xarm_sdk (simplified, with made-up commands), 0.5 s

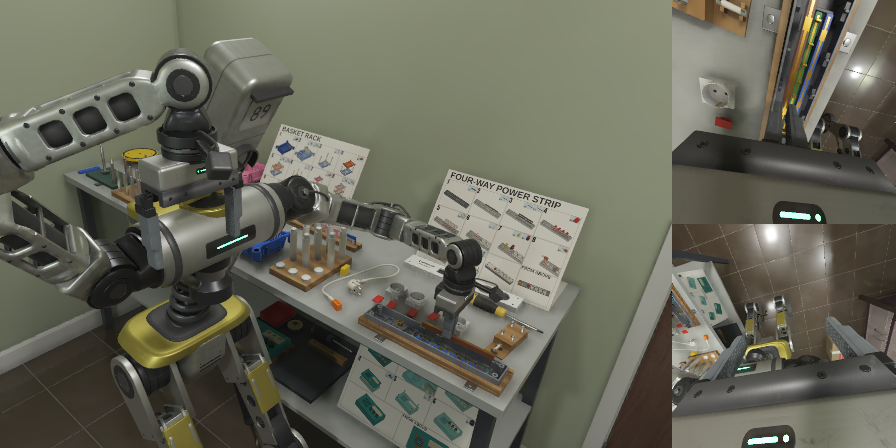R 282 -192 471, 0 0 -100, 0 -100 0, 110. L 418 379 64, 0 0 -100, 4 -100 0, 6. Base. Camera 775 -522 793, -55 70 -45, 77 64 5
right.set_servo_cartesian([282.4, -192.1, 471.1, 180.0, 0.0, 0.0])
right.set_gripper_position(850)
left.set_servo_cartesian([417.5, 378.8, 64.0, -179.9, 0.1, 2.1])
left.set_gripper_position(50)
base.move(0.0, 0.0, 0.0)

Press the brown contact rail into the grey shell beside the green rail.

left.set_servo_cartesian([417.0, 377.9, 56.7, -179.9, 0.1, 1.6])
left.set_gripper_position(4)
base.move(0.2, 0.0, 0.0)
